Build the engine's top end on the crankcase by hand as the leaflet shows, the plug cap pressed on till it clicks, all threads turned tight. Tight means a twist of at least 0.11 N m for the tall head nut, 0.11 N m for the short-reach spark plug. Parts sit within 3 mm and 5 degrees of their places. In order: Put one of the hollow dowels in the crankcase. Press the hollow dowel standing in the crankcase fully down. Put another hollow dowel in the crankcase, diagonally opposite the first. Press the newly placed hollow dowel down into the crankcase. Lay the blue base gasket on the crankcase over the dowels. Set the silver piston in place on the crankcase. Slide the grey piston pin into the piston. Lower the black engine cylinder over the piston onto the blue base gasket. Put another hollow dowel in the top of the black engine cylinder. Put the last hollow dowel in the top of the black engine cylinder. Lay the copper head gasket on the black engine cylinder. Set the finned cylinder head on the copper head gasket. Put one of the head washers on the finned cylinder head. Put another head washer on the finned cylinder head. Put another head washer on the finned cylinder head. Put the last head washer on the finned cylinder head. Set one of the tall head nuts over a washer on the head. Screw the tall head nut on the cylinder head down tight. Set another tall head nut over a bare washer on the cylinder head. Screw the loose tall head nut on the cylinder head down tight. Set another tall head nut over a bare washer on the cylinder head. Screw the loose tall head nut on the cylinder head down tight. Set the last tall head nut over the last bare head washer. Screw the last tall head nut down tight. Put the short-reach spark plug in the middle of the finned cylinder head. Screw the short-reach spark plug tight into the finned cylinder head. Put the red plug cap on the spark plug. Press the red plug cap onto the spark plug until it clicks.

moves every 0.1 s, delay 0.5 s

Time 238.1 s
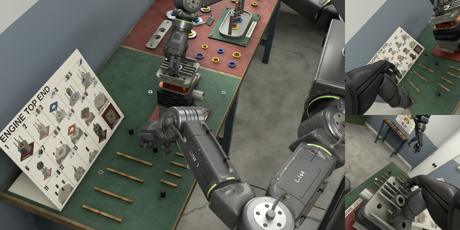C547 R509722509499600499463498407064t513501605i520578606m506578605r491536547l482536542e583673563 L494718425500600501579500438018t514482590i514439591m505463562r492466555l482467550e547674343

hold
hold
hold
hold
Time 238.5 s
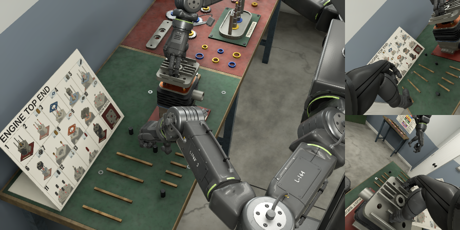C547 R509721510498600500463499407064t512501605i520578606m506578605r491536547l482536542e583672563 L494718425500600501579500438018t514482590i514439591m505463562r492466555l482467550e547674343

hold
hold
hold
hold
hold
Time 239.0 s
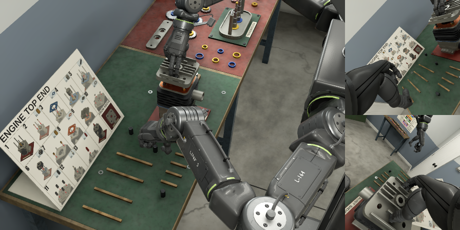C547 R509721510497600501463500407064t512501605i520578606m506578605r491536547l482536542e584672563 L494718425500600501579500438018t514482590i514439591m505463562r492466555l482467550e547674343

R501498500499500499500
R501498500499500498500
hold
R501497500499501498500t504549489i498475498
hold
hold
R502498500
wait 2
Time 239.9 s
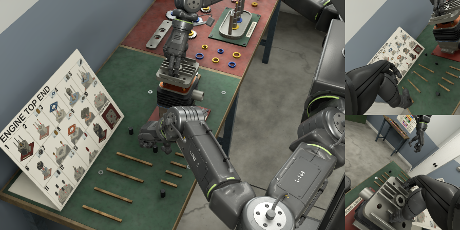C547 R509722510499600501463500407064t512501605i520578606m506578605r491536547l482536542e583672563 L494718425500600501579500438018t514482590i514439591m505463562r492466555l482467550e547674343

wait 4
R502497499
hold
hold
R502498500
hold
hold
hold
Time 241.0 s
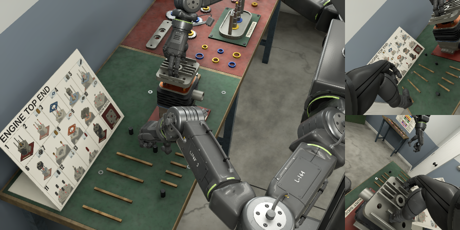C547 R509722509500600500462500408064t513501605i520578606m506578605r491536547l482536542e583672563 L494718425500600501579500438018t514482590i514439591m505463562r492466555l482467550e547674343

R502498501500500501500
R503498501501500502500
R503499500
R503500500
R502501500
R502502500
R501502500
R501503500
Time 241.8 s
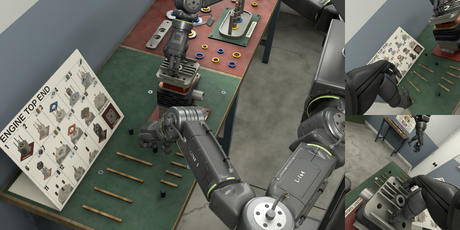C547 R509722509499600500462500408064t513501605i520578606m506578605r491536547l482536542e583672563 L494718425500600501579500438018t514482590i514439591m505463562r492466555l482467550e547674343

R502502500
R502501500
hold
hold
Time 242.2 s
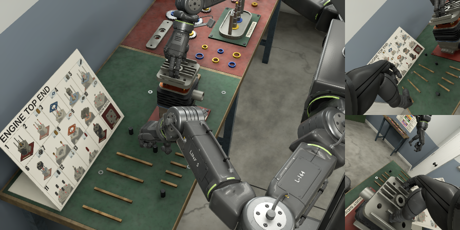C547 R510723509498600501462500408064t513501605i520578606m506578605r491536547l482536542e584673563 L494718425500600501579500438018t514482590i514439591m505463562r492466555l482467550e547674343

hold
hold
R502499500
R502501500
